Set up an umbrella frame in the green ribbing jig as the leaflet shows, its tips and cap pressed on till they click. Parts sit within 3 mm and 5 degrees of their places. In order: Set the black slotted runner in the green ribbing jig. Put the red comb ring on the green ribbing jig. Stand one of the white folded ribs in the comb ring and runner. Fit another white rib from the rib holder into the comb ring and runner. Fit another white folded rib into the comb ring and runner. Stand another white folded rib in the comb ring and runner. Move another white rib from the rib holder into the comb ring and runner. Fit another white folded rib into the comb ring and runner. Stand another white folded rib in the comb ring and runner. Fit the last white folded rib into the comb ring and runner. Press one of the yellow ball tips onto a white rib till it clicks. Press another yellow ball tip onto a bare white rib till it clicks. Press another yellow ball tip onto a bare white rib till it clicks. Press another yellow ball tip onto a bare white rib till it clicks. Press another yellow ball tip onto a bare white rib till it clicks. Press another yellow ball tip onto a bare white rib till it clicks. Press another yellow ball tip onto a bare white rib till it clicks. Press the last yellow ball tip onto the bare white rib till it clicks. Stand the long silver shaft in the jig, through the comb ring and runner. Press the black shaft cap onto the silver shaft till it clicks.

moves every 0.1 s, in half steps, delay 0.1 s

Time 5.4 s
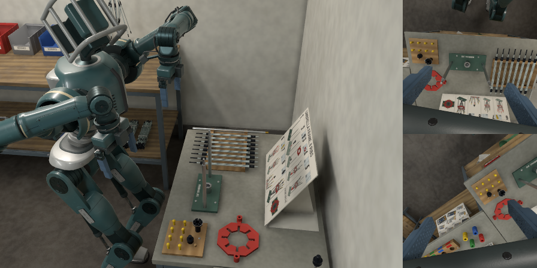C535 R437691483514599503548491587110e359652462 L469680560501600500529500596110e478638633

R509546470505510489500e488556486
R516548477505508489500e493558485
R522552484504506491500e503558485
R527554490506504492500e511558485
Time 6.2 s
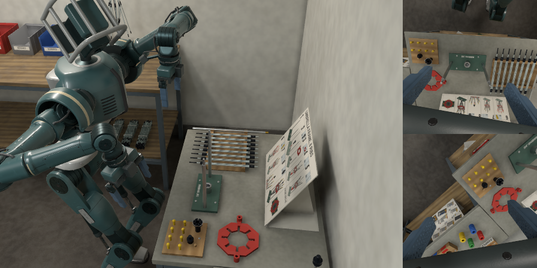C535 R447712477527596509552477582110e360676456 L469680560501600500529500596110e478638633

R548544530496488492500e544538490 Le499498502
R549540535496486492500e549528491
R557534541491484491500e557522489
R554532544490482493500e562516493
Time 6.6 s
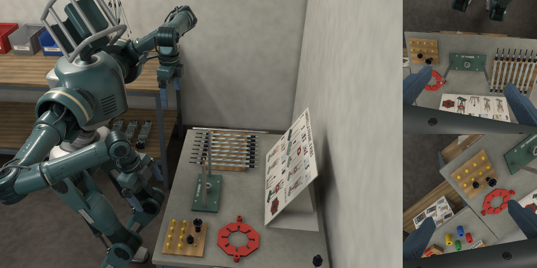C535 R457721483532594510544476587110e368684454 L469680560501600500529500596110e478638633

R545524540489484495500e555510495
R542520538487484493500e556500498
R539516535487482493500e552494500
R535514533487482493500e546492501
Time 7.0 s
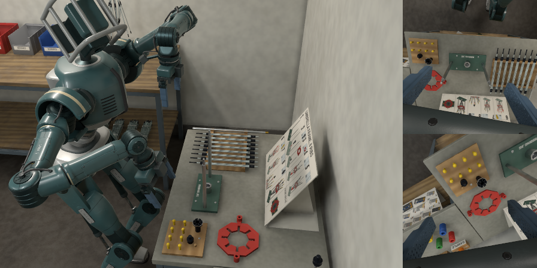C535 R466726490535594506534481592110e381687453 L469680560501600500529500596110e478638633

R531512529485484494500e543488502
R526508526485486494500e540482502
R524506522486488495500e535482503
R520504517488488496500e530484502
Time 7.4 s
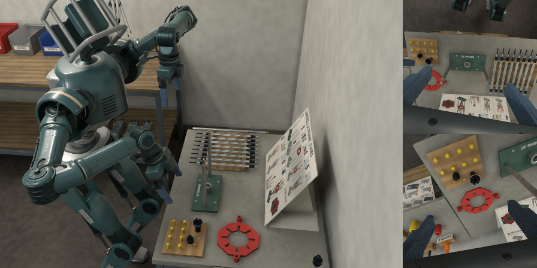C535 R473729497539592500521491597110e390684454 L469680560501600500529500596110e478638633

R517504515489490495500e525488503
R512504511491492496500e516490505
R510502507494494498500e515488503 Le500498500
R506500505496496499500
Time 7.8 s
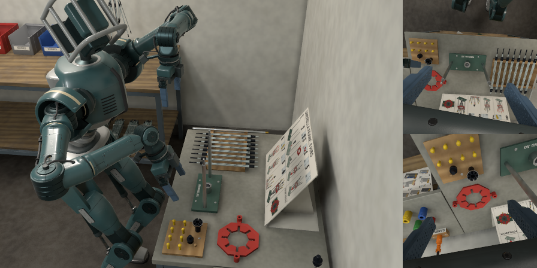C535 R476730500541591496514498599110e396681455 L469680560501600500529500596110e478638633

R503500502
R502500501498498499500
R500500500
R500500500500500500500
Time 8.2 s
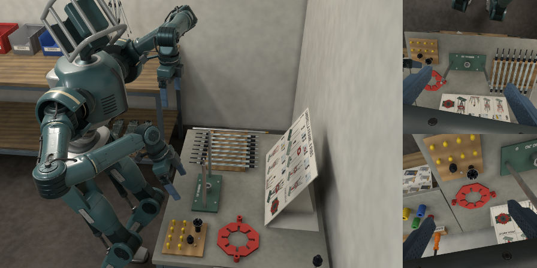C535 R477730500542591495512500599110e397680455 L469680560501600500529500596110e478638633

R500500500
R502504501500500500460 L502500501499498502480
R507524507500500500460 L504504505494488505500
R512548514500500500460 L507510510489476512500
R520576520500500500460 L514514515482464519500
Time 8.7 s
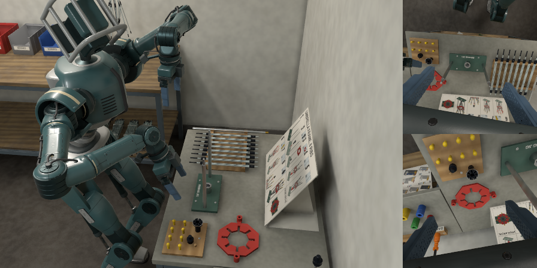C535 R478731501542591495512500599099e398681455 L469680560499600498526502597098e479638635

R525596520500502500462 L518516520475454524500
R524606515e539534514 L521518522473450527500
R521606508500500500500 L521518522473448527500
R517588500 L522516521474448526500
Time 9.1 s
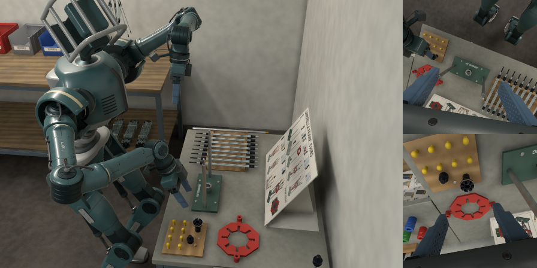C535 R483750504542591494513500599063e406688457 L473684564487597480494520598090e483645649

R511566498 L522514521474448526500
R506536499 L524516522473450527500
L524516522473450527500e483536582
L526514522474448526500
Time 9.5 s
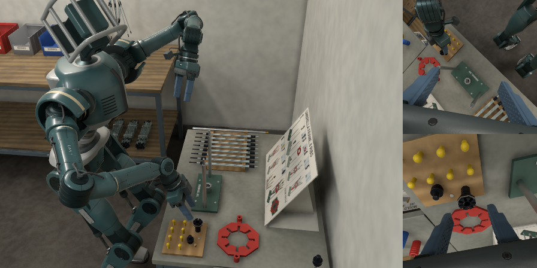C535 R485765504542591495513500599052e409693459 L477687569481587455454533583090e482654666

L526512522474448526500
L526514522474450526500
L530516524473450527500
L530514524473450527500
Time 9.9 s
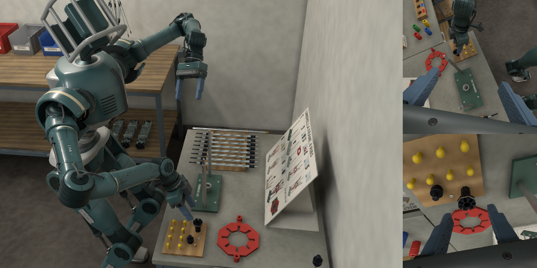C535 R485765504542591495513500599052e409693459 L483690573487573433422534552090e477662683

L530514524473448527500
L528514526474450526500
L530514527474450526500
L533514529474448526500
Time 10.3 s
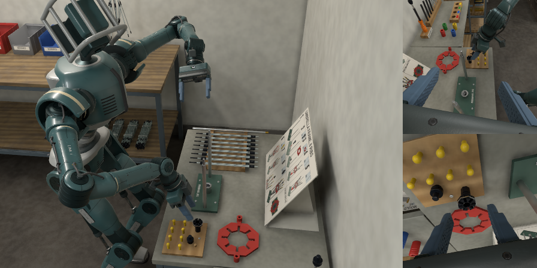C535 R485765504542591495513500599052e409693459 L489693578502557418404524514090e468670695

L532514528474450526500
L525512523479458522500
L520510517484468518500
L513506509491482509500
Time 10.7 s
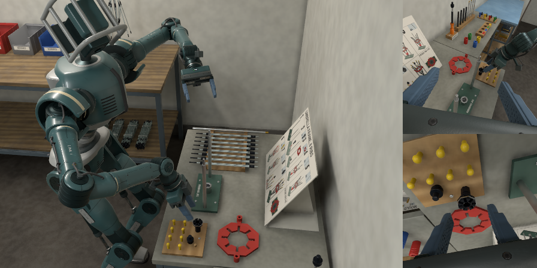C535 R485765504542591494513500599052e409693459 L495696583521544413402507480090e460674703

L505504504498494503500
hold
hold
R509522494500502500500
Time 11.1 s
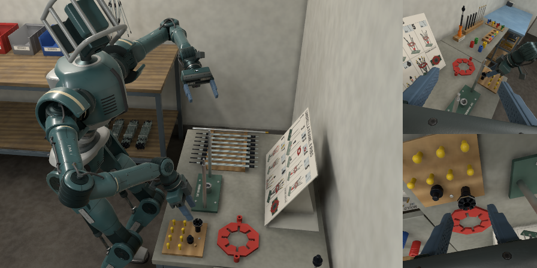C535 R485765504542591494513500599052e409693459 L497697585528541413405500469090e459675704

R518542488500504500500
R520548490500504500500
R519540494
R517534497
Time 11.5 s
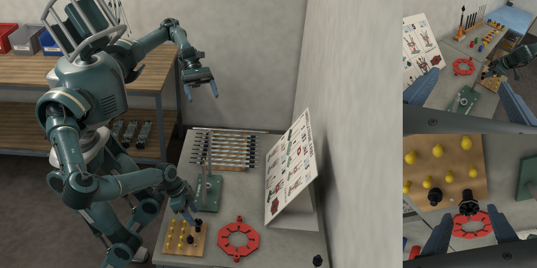C535 R488771503541591493515500599052e412696461 L497697585528541413405500469090e459675704

R514530498
R508518499
hold
hold
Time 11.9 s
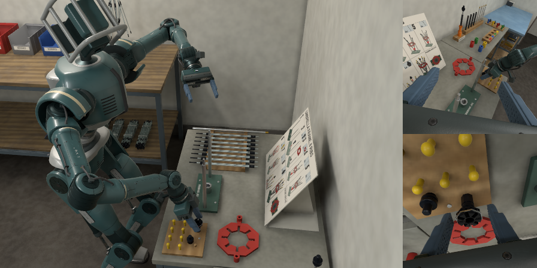C535 R491777502542591493515500599052e414699463 L497697585528541413405500469090e459675704

R500500500500502500460
R500500500500502500460
R500500500500500500460
R500500500500500500460
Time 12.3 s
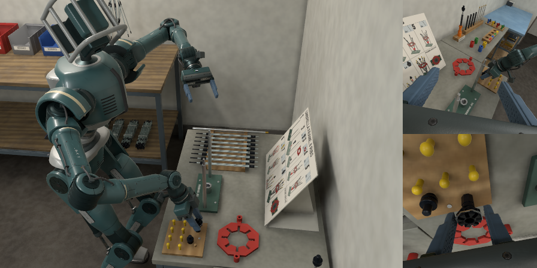C535 R491778502542591493516500599042e414699463 L497697585528541413405500469090e459675704

R500500500500500500490
R500500500500500500490
R500500500500500500490
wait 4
R500482500
R498464503
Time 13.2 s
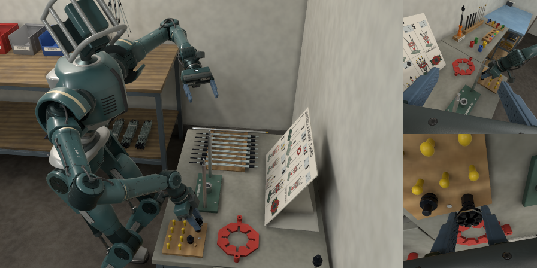C535 R491777502542591493516500599035e414699463 L497697585528541413405500469090e459675704

R490446517500498500500
R480440538
R468446568500498500500
R460462592500496500500
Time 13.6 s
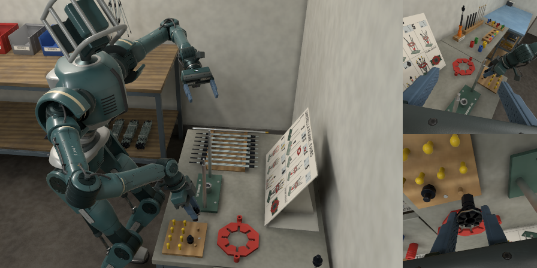C535 R488766507542591493515500599035e413695461 L497697585528541413405500469090e459675704

R472476610
R489486618
R505492620e589514564
R514496617
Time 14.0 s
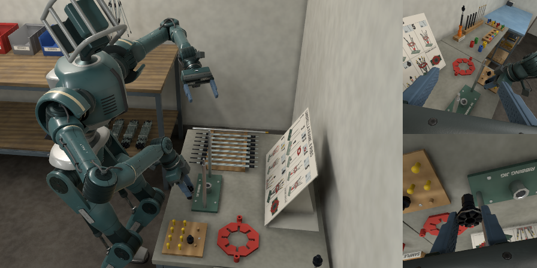C535 R483762531542591494513500599035e423697468 L497697585528541413405500469090e459675704

R530502598
R544508579
R554510551
R555512533501498498500
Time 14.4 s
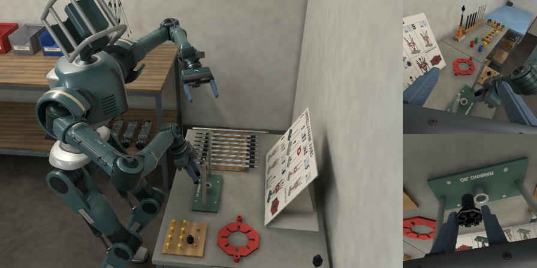C535 R491762550541591494513500599035e440700483 L497697585528541413405500469090e459675704

R548510520
R537508514
R520504507
hold
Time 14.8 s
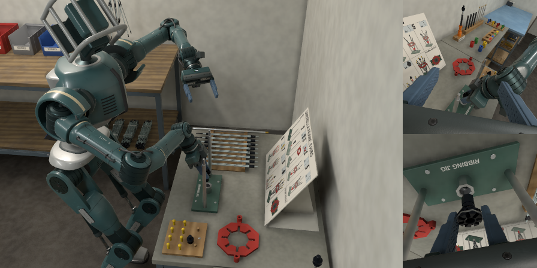C535 R500764554542591495513500599035e445701490 L497697585528541413405500469090e459675704

R500500500
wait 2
R500506497
R499514494502502501500
R500522493
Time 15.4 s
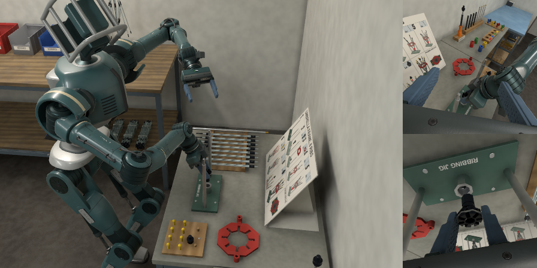C535 R500765554542591495513500599035e445702491 L497697585528541413405500469090e459675704

R500524493
R500524497
R498524499
R500520500
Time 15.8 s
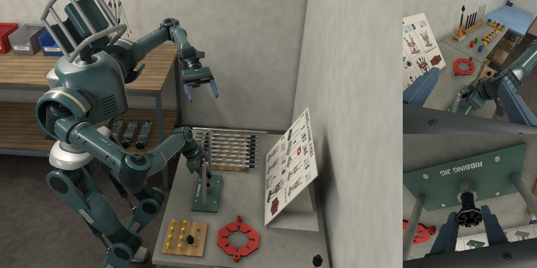C535 R500769553542591495513499599035e444704491 L497697585528541413405500469090e459675704

R500518500
hold
R499502502
hold
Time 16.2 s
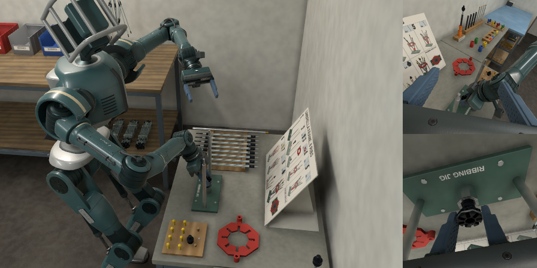C535 R500773553542591495513499599035e444705491 L497697585528541413405500469090e459675704

hold
R500500500500500500517
hold
hold
R500500500
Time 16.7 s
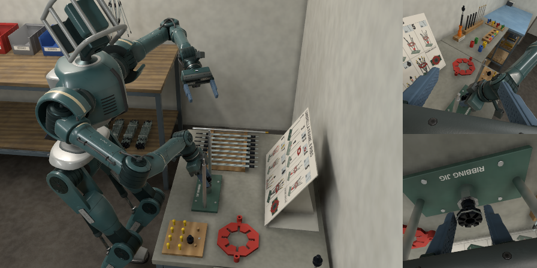C535 R500773553542591495514499599042e444705491 L497697585528541413405500469090e459675704

R489476502
R468430504
R452398498503510502510
R442394485508526503500
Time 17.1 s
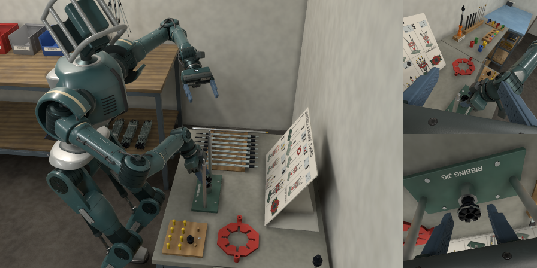C535 R497767553542591495513499599052e444703489 L497697585528541413405500469090e459675704

R446418469514544505500
R453448456517558507500
R461472447520566510500
R464482447523570509500
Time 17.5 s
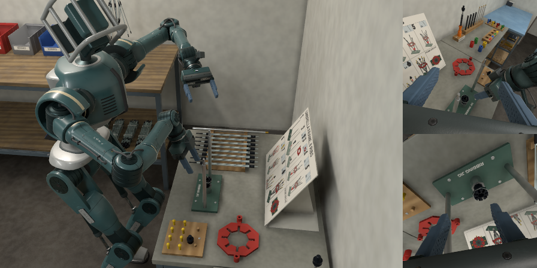C535 R487750549538592493535493593062e440696482 L497697585528541413405500469090e459675704

R465486445523572509500
R466488448521570508500
R466488448521570508500
R466488448521570508500
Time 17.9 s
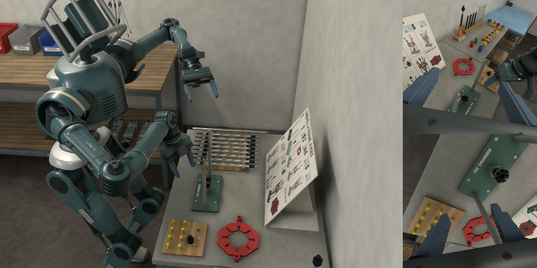C535 R479746538528596491576484563062e432698474 L497697585528541413405500469090e459675704

R468488449523568506500
R470490449523570506500
R478492449523570506500
R489496450523570502500
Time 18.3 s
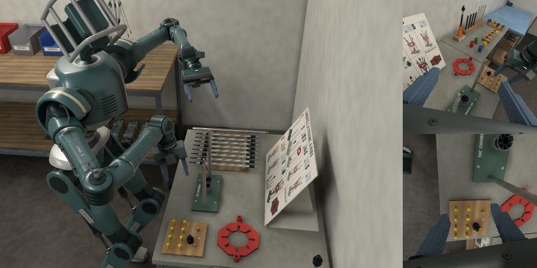C535 R472743527519598495597482515062e421699466 L497697585528541413405500469090e459675704

R504500451522568496500
R518506451520568492500
R534514453519568487500
R550520455518568481500
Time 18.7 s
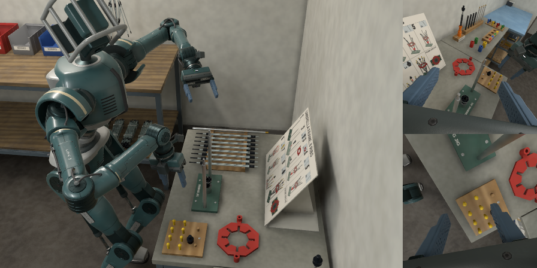C535 R472743515519598503589484457062e410700461 L497697585528541413405500469090e459675704

R564524452518568478500
R572528451516566475500
R580530451514566473500
R581532453513566472500
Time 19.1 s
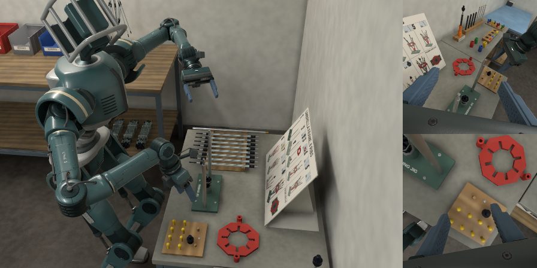C535 R482747507533594503560482422062e405703460 L497697585528541413405500469090e459675704

R582532451513568472500
R581530450514566471500
R582530451514566471500e528534526
R580532451513566472500 Le499496502
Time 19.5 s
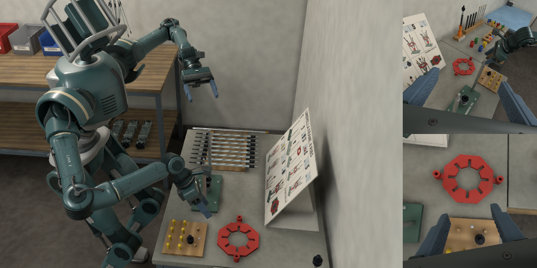C535 R501755494551585490506484401062e408710464 L497697585528541413405500469090e459675704

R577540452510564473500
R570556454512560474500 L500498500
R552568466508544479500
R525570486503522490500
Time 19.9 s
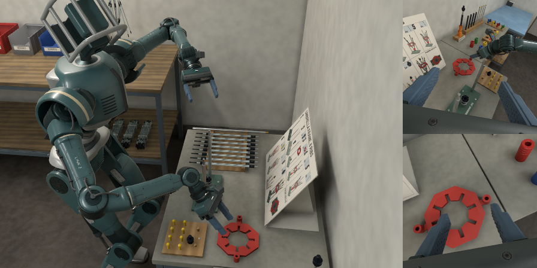C535 R517764484558577471459496409062e416719472 L497696585528541413405500469090e459674704

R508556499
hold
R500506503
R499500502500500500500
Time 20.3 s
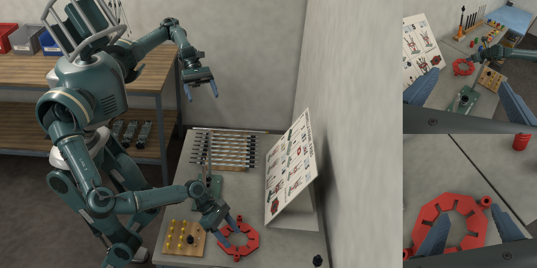C535 R520775482558574467450500413062e418724477 L497696585528541413405500469090e459674704

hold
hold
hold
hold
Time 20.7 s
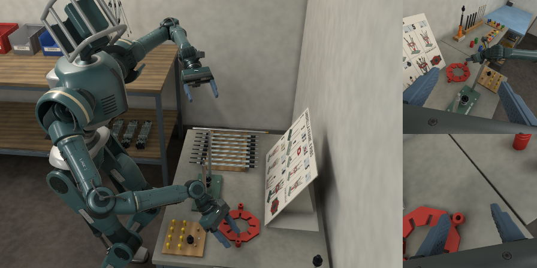C535 R520775482558574467450500413062e418724477 L497696585528541413405500469090e459674704

hold
R503498517
R504500535
R507504555501502498500
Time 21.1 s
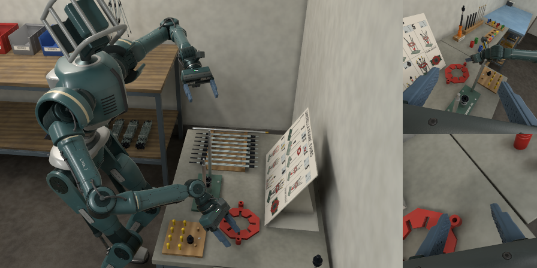C535 R520775484558574467450500413062e418724477 L497696585528541413405500469090e459674704

R507510559
R504520542e515510521
R502532518e510500510
R500538503e508496503
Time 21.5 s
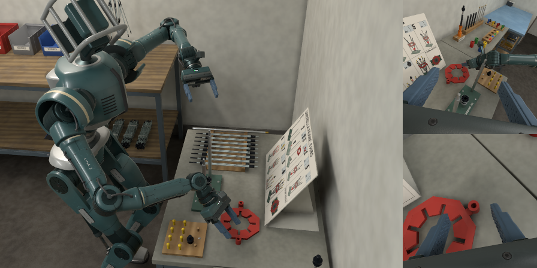C535 R521777493558574466449500414062e421727482 L497696585528541413405500469090e459674704

R500538500e509496501
R500532500e507496500
R500524500e506496502
hold
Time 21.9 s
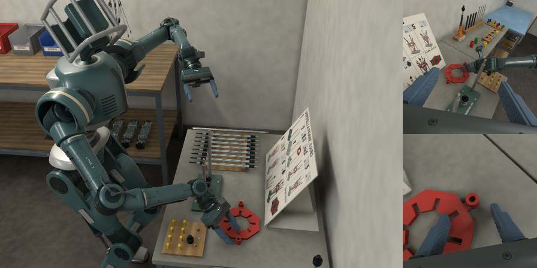C535 R521785494558574466449500414062e423726483 L497696585528541413405500469090e459675704

R498510499
hold
hold
R500482503505500514500
R501456508513500527500
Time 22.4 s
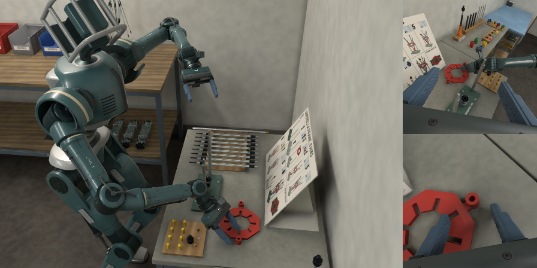C535 R521785494559574467449501414061e423726483 L496696585528541413405500469090e459674704

R507446515521500540500
R505462521525500548500
R504478518519500536500
hold
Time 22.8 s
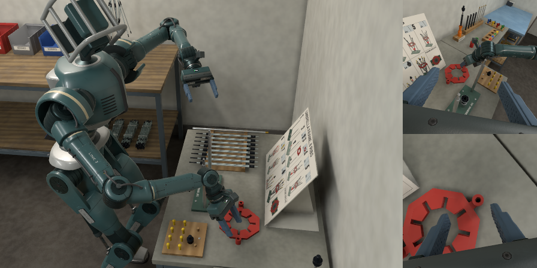C535 R522777497538590478449500414062e432718484 L497696585528541413405500469090e459674704

hold
hold
R499528502
R498552506501500498500
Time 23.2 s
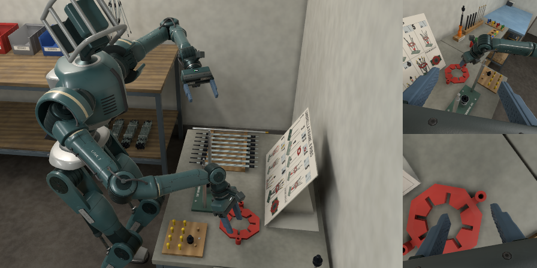C535 R522776498532593481449500414062e434717486 L497696585528541413405500469090e459674704

R498558506
R500542503
R500526500
hold
